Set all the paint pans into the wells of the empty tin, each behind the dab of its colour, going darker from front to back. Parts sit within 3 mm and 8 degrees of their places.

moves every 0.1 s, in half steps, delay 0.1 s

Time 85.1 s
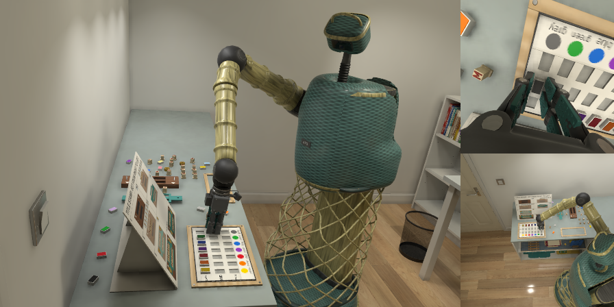C522 R503697543489599502516503401023e508559632

R486448518500502500500e494468533
R475442534500504500500e489462549
R461448556498506498500
R447460577499506496500
R436476592499506496500e465476589
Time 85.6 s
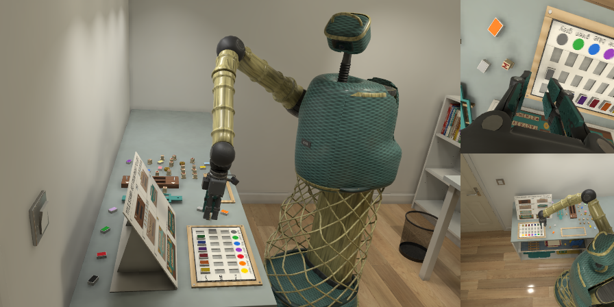C522 R496682553489599501512502401034e503548648

R431488599500508498500e462484593
R427496604500510498500e462490595
R425498608501508496500e463494597
R425500608501508496500e467498598
R425502608500508498500e471502598
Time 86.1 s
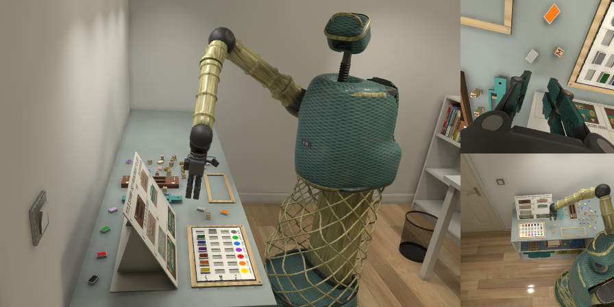C522 R478680577492600501506501400034e495546669

R425502608500508498500e475504599
R425500608500510498500e480506598
R425498608500510498500e482508596
R425500606501508496500e484512595
R425500608501508496500e488516593
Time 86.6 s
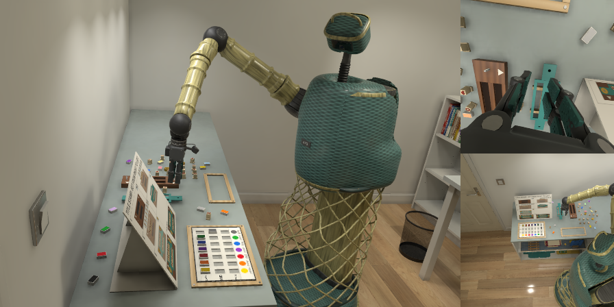C522 R457680607495600500498500400034e488547697

R427502606500508498500e493518590
R427500604500508498500e494520586
R430500601500508498500e497520581
R433500595500508498500e499522571
R438504590500506498500e498524563
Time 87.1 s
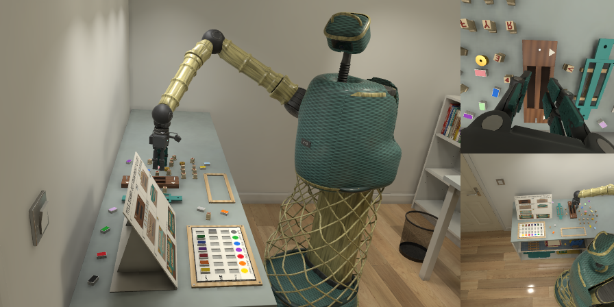C522 R434680639498600500489500401034e485554727

R444508579500506498500e499522551
R450514572502506498500e496526542
R459522557502506500500
R469526543500504500500
R483530527
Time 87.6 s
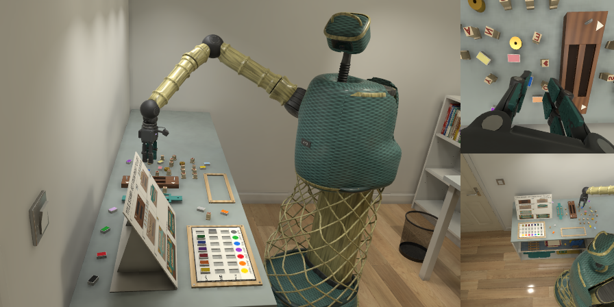C522 R420684658500600500484500401034e484561737

R492528513
R497522504
R500516500
R502508500
R502504500
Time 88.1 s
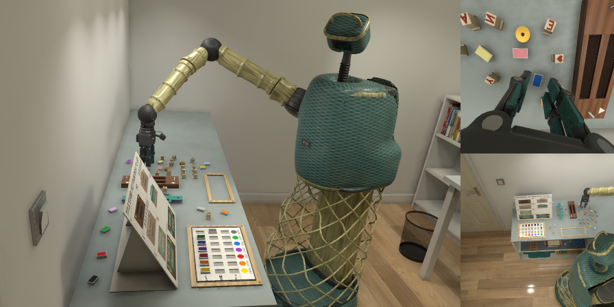C522 R418690661500600500484500401034e482564737

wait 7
R500498498
hold
hold
R502500498
hold
R502502498500500500493
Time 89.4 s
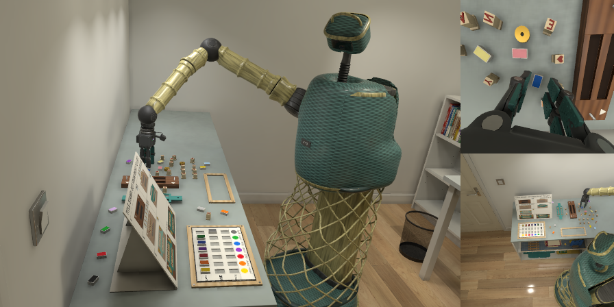C522 R419691661500600500484500401034e482564736

R502512498
R502524500500498500500e492516499
R502530500e490520498
R502530500500498500500
R502520498
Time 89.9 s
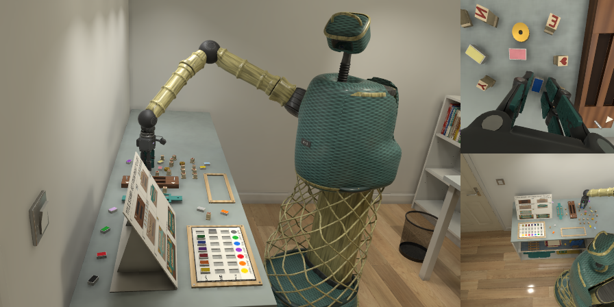C522 R419697661500600500485500401027e481567736

R500508498
R500502498
hold
R500500500500500500473
hold
R502498498
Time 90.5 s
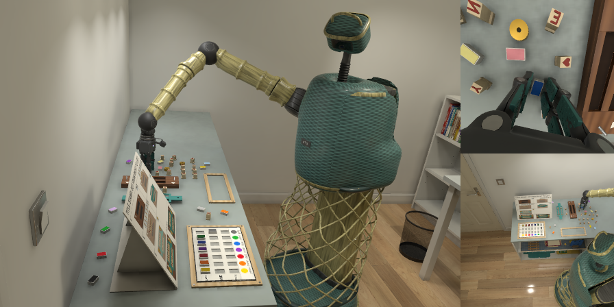C522 R419699661500600500485500401027e480568735

hold
hold
hold
hold
hold
hold
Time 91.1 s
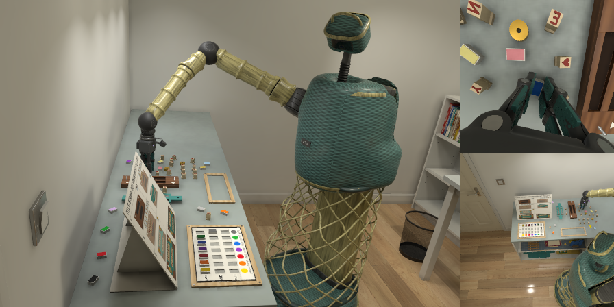C522 R419699661500600500485500401018e480568735

hold
R500492500
R500482500
R502470498
R505460495
R512450482500498500500e511476504
R520444467e513472498
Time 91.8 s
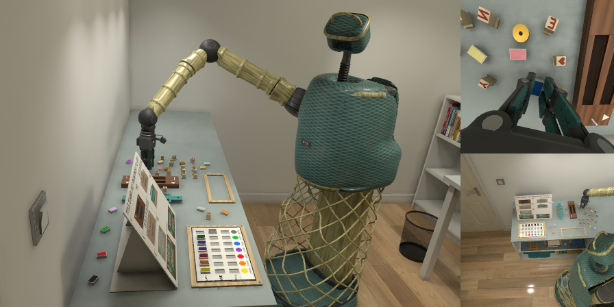C522 R419693660500600499485500401018e482565736

R532446447502496500500e510468479
R547456425502494500500e507466461
R556470409500494500500e504468444
R562484400500494498500e500476435
R564492396500494498500e499482431
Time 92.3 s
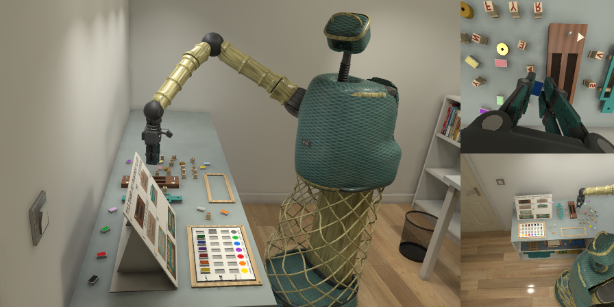C522 R429681644500600500489500401018e484556728

R567498395500494500500e498486422
R567500393498492500500e501488419
R567498393498492500500e503490417
R567498393498494500500e504492415
R567500395498494500500e506494414
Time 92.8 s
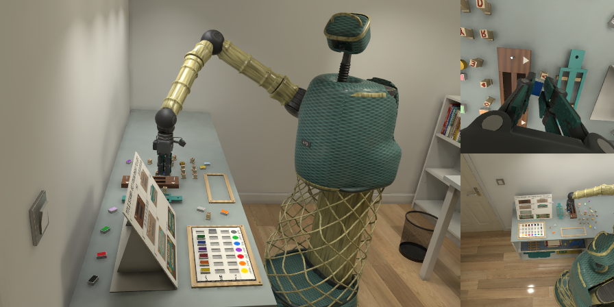C522 R448680615500600500496500400018e485552706

R567500395500494500500e508498412
R567498393500494500500e513502411
R567498393498492500500e515504411
R567500395498492500500e516506414
R567500393498494500500e521508410
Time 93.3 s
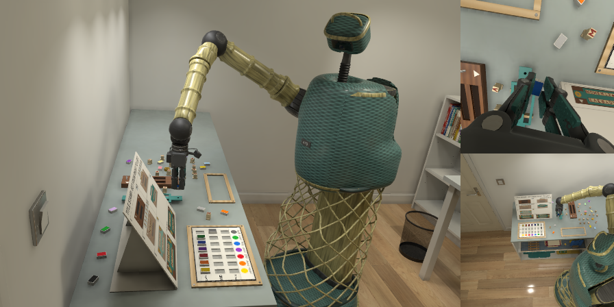C522 R466680586500600501502501400018e488551681

R565498392498494500500e523510411
R567498395500494500500e525514413
R566500396500494500500e528516414
R564500398498492500500e530520416
R562500400498494500500e531522420
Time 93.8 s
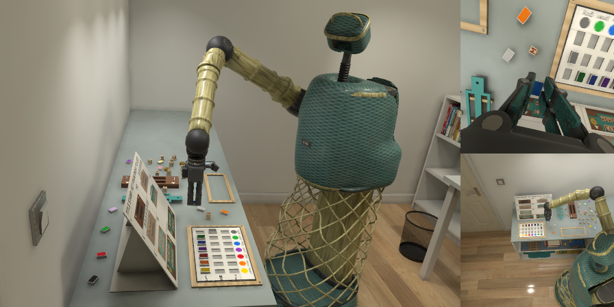C522 R487680554500600501509501400018e497555651

R558506407498494500500e531524424
R553512414498494500500e530528428
R547522425498496500500e526532436
R540530438498496500500e523534443
R529538455e514536456
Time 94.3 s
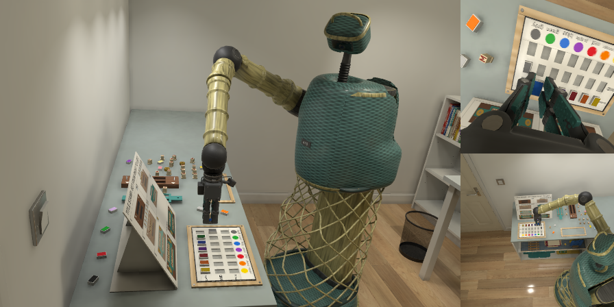C522 R502684531501600501514500401018e505564632

R518540469500498502500e508534469
R509536483e504526480
R503530494e502518488
R502522500e499512494
R502516500e499510496
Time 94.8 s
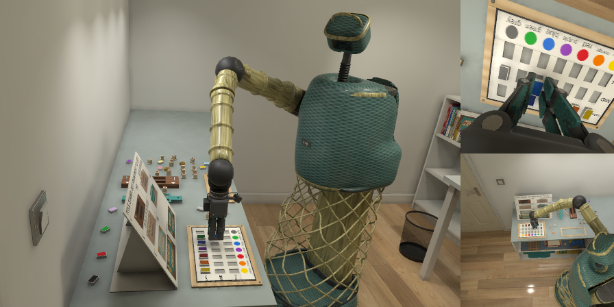C522 R506692525500600500515500401018e506570626

R500510500e500504498
Re500502500
hold
hold
hold
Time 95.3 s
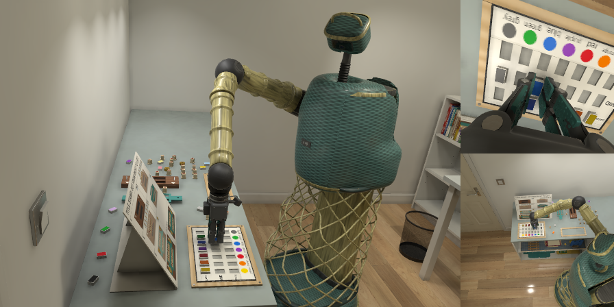C522 R506695525500600500515500401018e506572626

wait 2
R500504500
R502508498
R502510498
R500510500
R500510502
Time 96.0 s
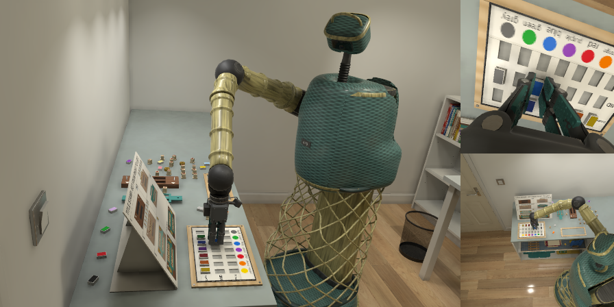C522 R506697525500600500515500401018e506573625

R500510500
hold
hold
R502506502
R502500502
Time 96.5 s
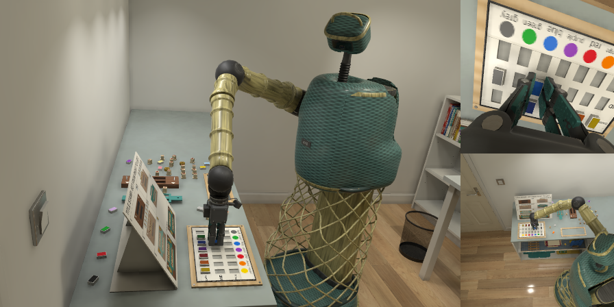C522 R506698525500600500515500401018e506573625

hold
R500500502
hold
R500504500
hold
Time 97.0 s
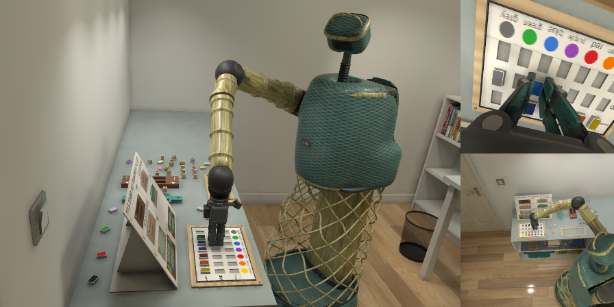C522 R506698525500600500515500401018e506573625

hold
R500502500500498500510
R500502500500498500505
R500502500
hold
hold
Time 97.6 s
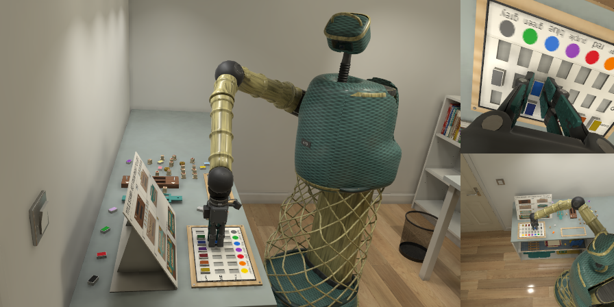C522 R506698525500600500516500401023e506573625

hold
R500492500
R500482500
R500470502
R497460506500500500511
R491450517498496500500e490468531
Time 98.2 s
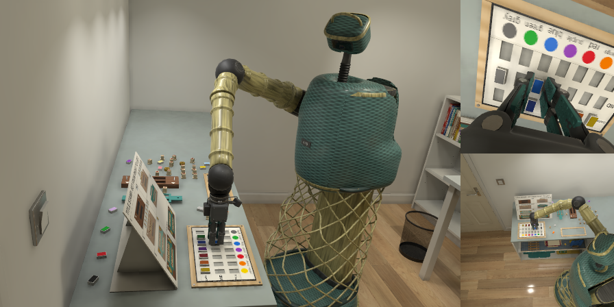C522 R506695525500600500516500401023e507571626

R484444534498490500500e481462547
R468448559500484500500e472460564
R457458577502482500500e465464577
R446474592500482498500e459470588
R440488601500480498500e456480593
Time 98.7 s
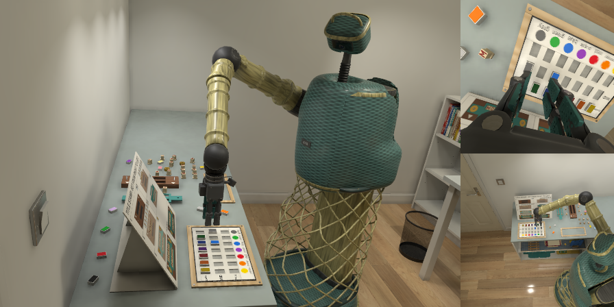C522 R499682537500600500526500404034e501561640

R433494605502478500500e456488595
R429498605502478500500e455496597
R428500602502478500500e459500598
R425502604502478500500e465502597
R425502604500478500500e469506600
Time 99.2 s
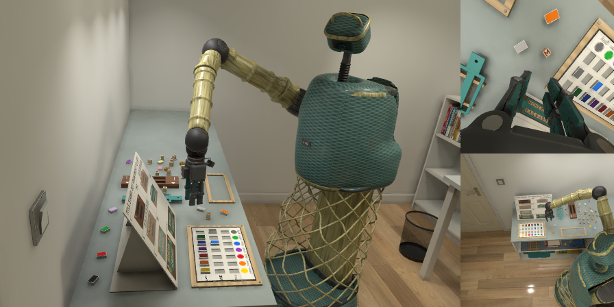C522 R480680565500600500545500411034e489557667

R427500604500478500500e471510600
R425498604502478500500e475510599
R425500604502478500500e480512596
R425502604502478500500e486514595
R428500602502478500500e488518593
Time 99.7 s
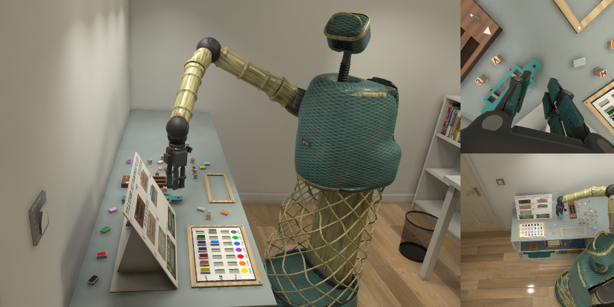C522 R459680594500600499563499423034e481560695

R428500602500480500500e491520590
R428500602500480500500e495520591
R427500604502478500500e498522587
R427500604502478500500e501522582
R427500604500478500500e504524578
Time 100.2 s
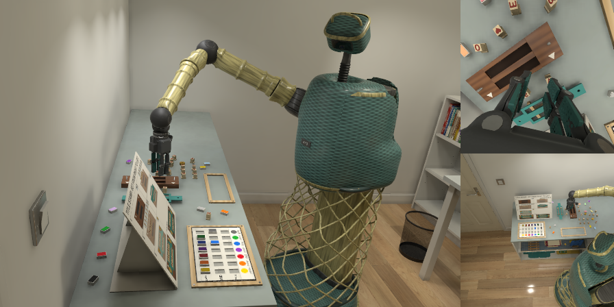C522 R439680622501600500578499437034e479566721

R428500602500478500500e506526574
R426500602502478502500e507528571
R428500602502478502500e508526565
R431500599502480500500e508526556
R431500595502480500500e507526548
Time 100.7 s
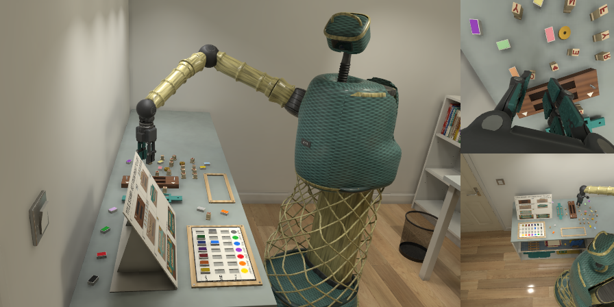C522 R416680654500600499590499457034e481575745

R433502587500480502500e505524538
R435504577500482502500e503524527
R440508568502484500500e499526516
R446514559502486500500e496526509
R457522547502490502500
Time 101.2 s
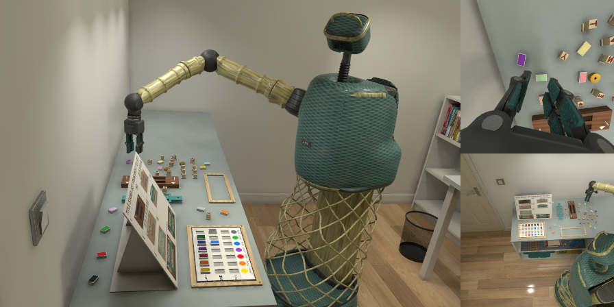C522 R398682676501600500597499474034e481582752

R467526536502492502500
R482526521
R492526509500498502500
R498522502
R500514500
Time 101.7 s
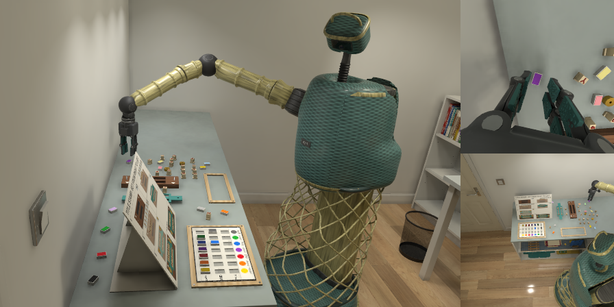C522 R391689683500600500598500479034e480586752

R500506498
hold
R502500498
hold
hold
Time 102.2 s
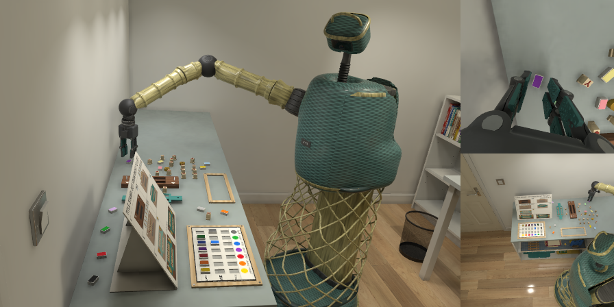C522 R391691683500600500598500479034e479587751

hold
hold
R500512500500502500493
R500526502
R502532502
R502528500e494516497
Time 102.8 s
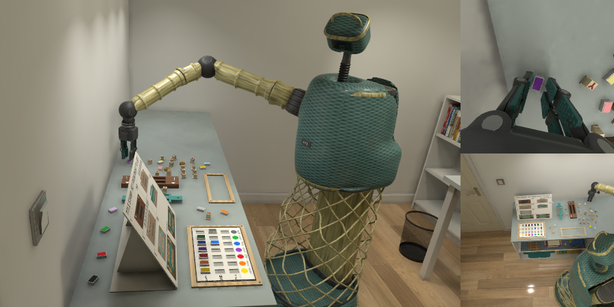C522 R391695683500600500598500478027e479588750

R502518498e496514499
R502508498
hold
hold
R500500500500502500473
hold
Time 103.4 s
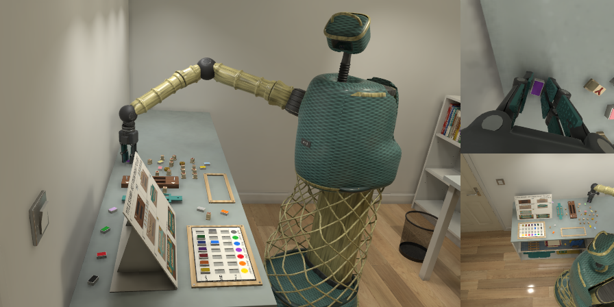C522 R391699683500600500598500478027e478590750

hold
hold
hold
hold
R502490498
R502480498
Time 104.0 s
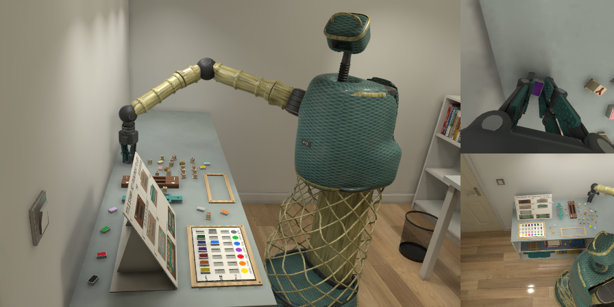C522 R391699683500600500597500477018e478591750

R503470496
R505460495
R513448484502504500500
R524442470502510500500e509470504
R540446449500512500500e508470500
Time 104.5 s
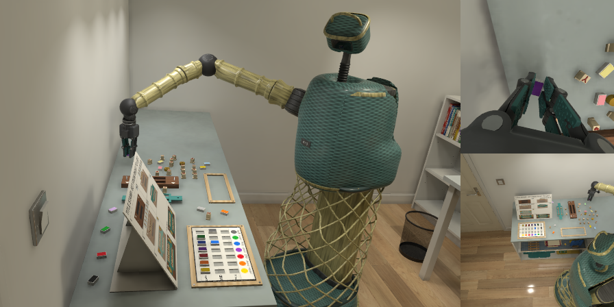C522 R393688681500600500597500475018e480585751

R556456431500516498500e506466489
R567472417500518498500e501466476
R571484405500518498500e498468467
R574494400500520498500e494470454
R574498398500520500500e494472448
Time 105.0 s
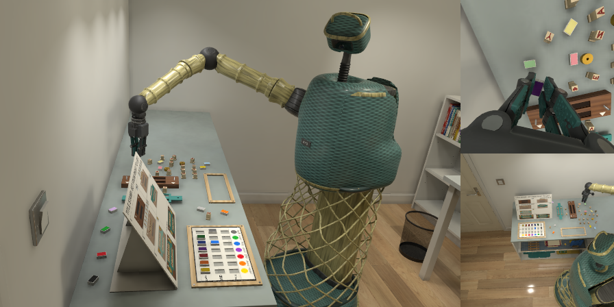C522 R410680660500600500592500460018e481576747

R573498394498520500500e493474442
R573498392498520500500e492476435
R575498394498520500500e493474429
R575500396500520498500e496474426
R573498396500520500500e497478420
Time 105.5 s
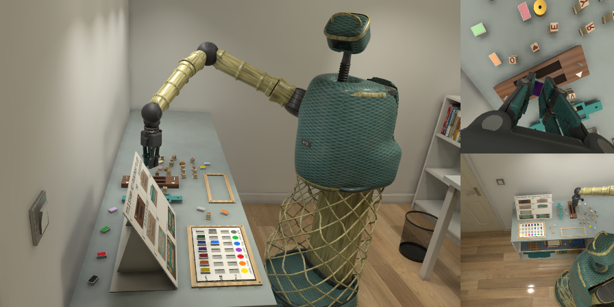C522 R430680632500600500582500443018e479568730

R573500396498520500500e499478418
R573498396498520500500e502480415
R575498394498520500500e504482411
R575498396500520500500e509482408
R573498396500522500500e512484405
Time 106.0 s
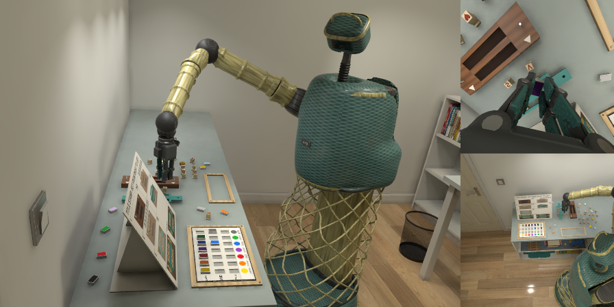C522 R451680603500600500569500428018e479562706

R573498396498520500500e516486405
R575498394498520500500e518490404
R575498396498520500500e522492402
R573500396498520500500e527494401
R573498396500520500500e531498402
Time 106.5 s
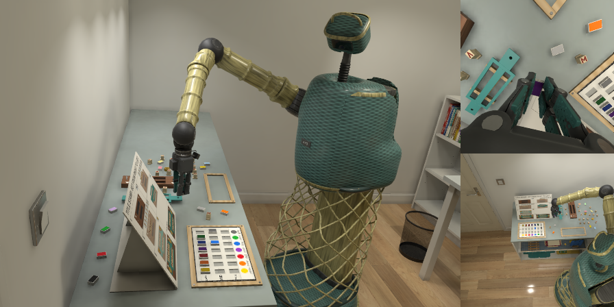C522 R471680575500600500554500416018e485559679

R573498396500520500500e535500403
R570500399498520500500e538502407
R572500400498520500500e540506408
R569500401498520500500e541510410
R563500404498518500500e543512414
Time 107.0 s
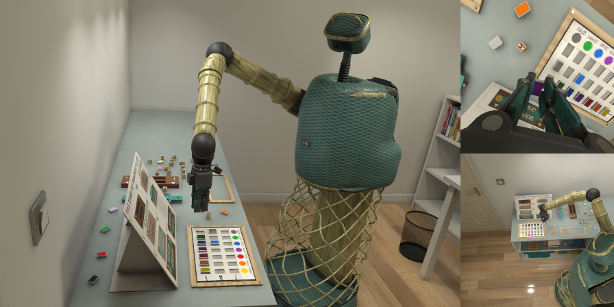C522 R491680547500600500536500407018e495559652

R554504406500518500500e542520418
R548510409500516500500e541528422
R540522420498514500500e536534429
R529530432498514502500e532536439
R521538451498512502500e521536453
